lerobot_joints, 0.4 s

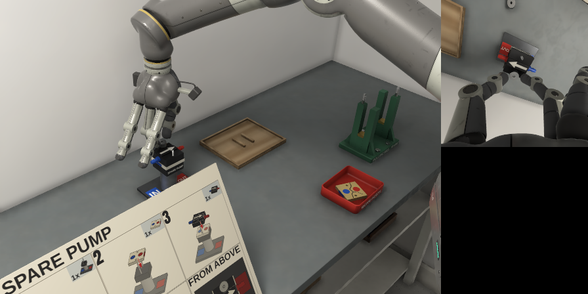R joints 24 60 12 59 -32 73 -114, 744 -224 155, 1 0 -100, 16 99 0, 24, tips 0 -25 176, 30 124 158, 0 23 178, -30 122 159. Torso joints 833. Base. Camera 346 670 803, 22 -79 -57, -96 -29 3
{"j1.pos": 23.9, "j2.pos": 59.7, "j3.pos": 11.6, "j4.pos": 59.1, "j5.pos": -31.6, "j6.pos": 72.9, "j7.pos": -113.8, "grip.pos": 16, "thumb_x.pos": 0.0, "thumb_y.pos": -24.9, "thumb_z.pos": 176.0, "index_x.pos": 30.3, "index_y.pos": 123.6, "index_z.pos": 158.0, "middle_x.pos": 0.0, "middle_y.pos": 22.7, "middle_z.pos": 178.3, "ring_x.pos": -30.3, "ring_y.pos": 122.5, "ring_z.pos": 159.0, "t1.pos": 833.1, "forward.pos": 0.0, "left.pos": 0.0, "turn_left.pos": 0.0}

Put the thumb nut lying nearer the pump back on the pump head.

{"j1.pos": 27.3, "j2.pos": 60.6, "j3.pos": 18.8, "j4.pos": 59.4, "j5.pos": -39.3, "j6.pos": 73.4, "j7.pos": -153.9, "grip.pos": 16, "thumb_x.pos": 0.0, "thumb_y.pos": -24.8, "thumb_z.pos": 176.1, "index_x.pos": 30.3, "index_y.pos": 125.1, "index_z.pos": 157.0, "middle_x.pos": 0.0, "middle_y.pos": 22.3, "middle_z.pos": 178.3, "ring_x.pos": -30.3, "ring_y.pos": 125.4, "ring_z.pos": 156.2, "t1.pos": 833.1, "forward.pos": 0.1, "left.pos": 0.0, "turn_left.pos": 0.0}
